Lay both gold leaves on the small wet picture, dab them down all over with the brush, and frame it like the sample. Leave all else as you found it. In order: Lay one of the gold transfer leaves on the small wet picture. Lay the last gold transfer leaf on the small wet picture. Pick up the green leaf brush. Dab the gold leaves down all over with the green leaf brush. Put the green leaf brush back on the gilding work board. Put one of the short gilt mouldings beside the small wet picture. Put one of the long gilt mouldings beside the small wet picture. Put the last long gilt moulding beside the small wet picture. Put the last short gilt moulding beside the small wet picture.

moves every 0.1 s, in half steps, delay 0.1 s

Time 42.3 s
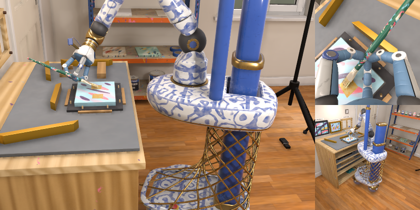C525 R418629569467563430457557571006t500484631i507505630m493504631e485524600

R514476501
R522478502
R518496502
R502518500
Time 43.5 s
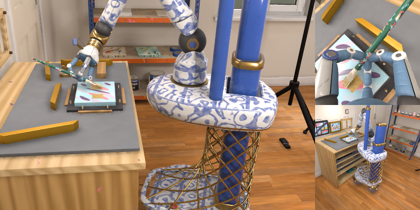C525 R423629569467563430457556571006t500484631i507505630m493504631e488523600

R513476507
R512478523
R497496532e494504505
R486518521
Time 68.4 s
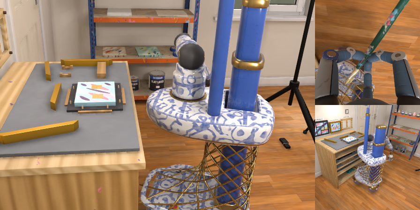C525 R573739714497600500596502474006t500484631i506505630m493505630e535614681

R500460500e500460500
R500460500e500460500
R500464498e500464500
R500468500e502470500
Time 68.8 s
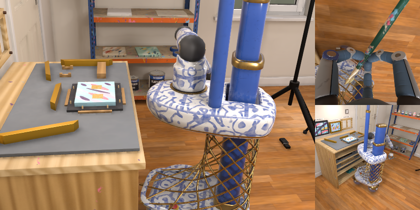C525 R573731714497600500596502474006t500484631i506505630m493505630e535606681

R500474500e502474498
R500482500
R500488500
hold
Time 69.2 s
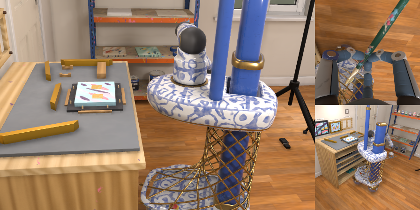C525 R573727714497600499596502474006t500484631i506505630m493505630e535602681

hold
hold
R488480501502496500500
R476460500504494500500
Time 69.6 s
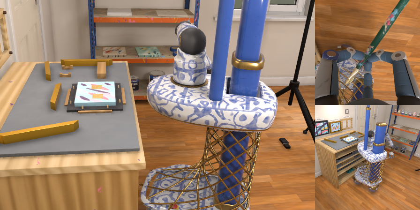C525 R572725714498600500597502475006t500484631i506505630m493505630e534600681

R460434500506492499500
R448414501508488499500
R442404500508486499500
R440404500508486499500
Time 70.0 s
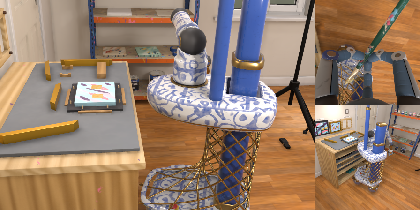C525 R562709714498600506599503483006t500484631i506505630m493505630e526580680

R440402500508486499500
R440402500508486499500
R440402500508486499500
R440404500506488499500
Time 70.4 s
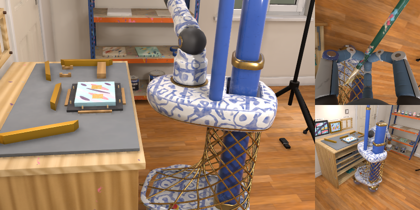C525 R549688715498599514600503494006t500484631i506505630m493505630e517559672

R440406502506488501500
R442406502508486501500e458428446
R440404502508486499500e460430440
R438404502508486499500e465432433
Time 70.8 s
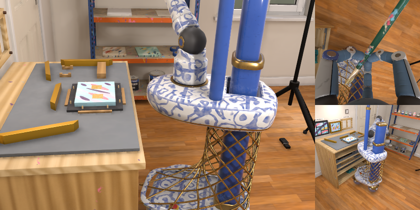C525 R536667715497598519600503504006t500484631i506505630m493505630e509543660

R440404500510486499500e471438429
R440406498510486499500
R437408496508486499500
R433412491508484499500
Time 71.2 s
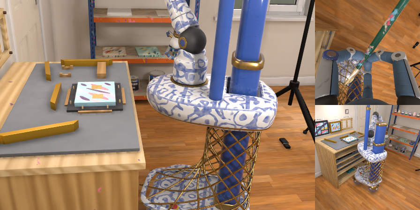C525 R523646714495596526599501515006t500484631i506505630m493505630e503530644

R428418483508482501500
R425422477508480501500
R421428472508480501500
R418436464508478501500
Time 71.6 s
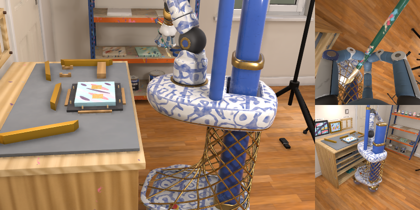C525 R507629710491594531596500529006t500484631i506505630m493505630e503520626

R415444456506476501500
R415450450506476501500
R412460444506476499500
R411466439506476501500
